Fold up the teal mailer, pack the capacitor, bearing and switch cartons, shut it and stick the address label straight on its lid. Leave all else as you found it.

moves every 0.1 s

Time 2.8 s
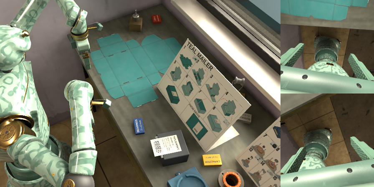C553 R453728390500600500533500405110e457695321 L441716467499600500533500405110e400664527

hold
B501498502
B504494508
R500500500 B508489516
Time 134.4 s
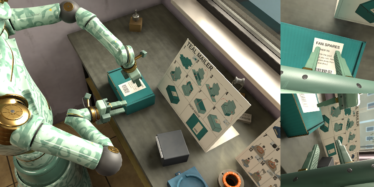C553 R486742424586524545522403511040e476703344 L496754464523596512545500411036e428672493

L492511496
L498512498
hold
L497501499
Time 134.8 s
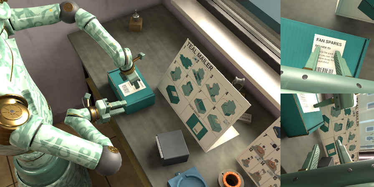C553 R486742424586524545521403511040e476703344 L495756463524596512545500411036e428673494

L494492497e500489501
L489490494
L484494492
L484505493
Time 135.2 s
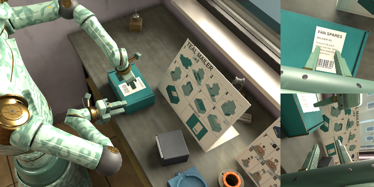C553 R486742424586524545521403511040e476703344 L490754461523596512545500411036e427668495

L492512497
L498513499
hold
L497501499
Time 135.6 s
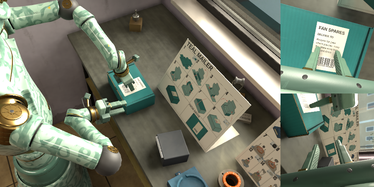C553 R486742424586524545521403511040e476703344 L489756460524596512545500411035e427669495

L494492497
L489489494
L483494491
L483505492
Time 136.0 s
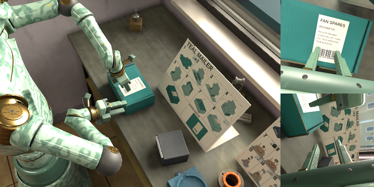C553 R486742424586524545521403511040e476703344 L484754457523597512545500411036e427666496

L491513496
L498513499
hold
hold
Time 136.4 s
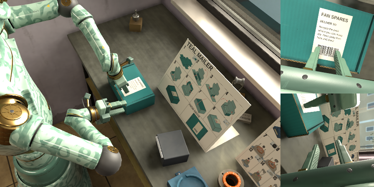C553 R486742424586524545521403511040e476703344 L483756457524596512545500411035e427667496

L500506500
R500500500
hold
hold
R504496499 L500493500
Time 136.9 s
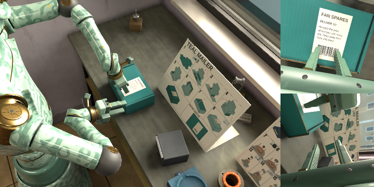C553 R486742424586524545521403511040e476703344 L483756457524596512545500411035e427667496

R507493497500500500504 L499479501
R509489496 L494464506e493470509
R509486495501500500508 L486459513500500501504
R511485495 L478465523
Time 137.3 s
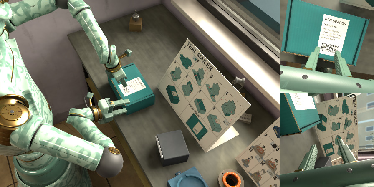C553 R490738422586524545522403511051e477699341 L480744459523597512545500411040e424657500

R512486496500500500507 L471473531499500502512
R511486496e504482492 L467479536499500503500
R511486495500500500512 L467481536499500503518
R509488495 L471484530499499503500
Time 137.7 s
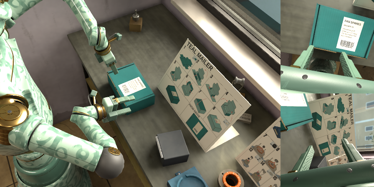C553 R495732420586524545522403511070e479691337 L467734473521597510545500411070e412648515

R507491496 L477488523
R504495498 L487494513
R502498500 L495498505
hold
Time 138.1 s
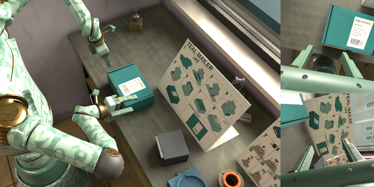C553 R497730420586524545522403511070e479689335 L461731480519598510545500411070e405645521

hold
hold
hold
R499500500
R498500500
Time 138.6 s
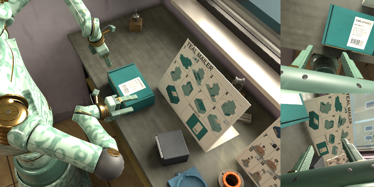C553 R497730420586524545522403511070e479689335 L461731480519598510546500411070e405645521

hold
hold
hold
hold
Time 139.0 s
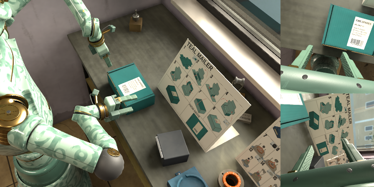C553 R497730420586524545522403511070e479689335 L461731480519598510546500411070e406645521

hold
hold
hold
hold
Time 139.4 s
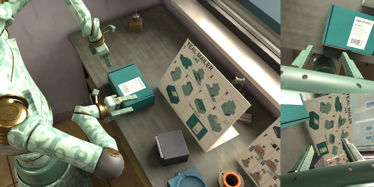C553 R497730420586524545522403511070e479689335 L461731480519598510546500411070e406645521

done
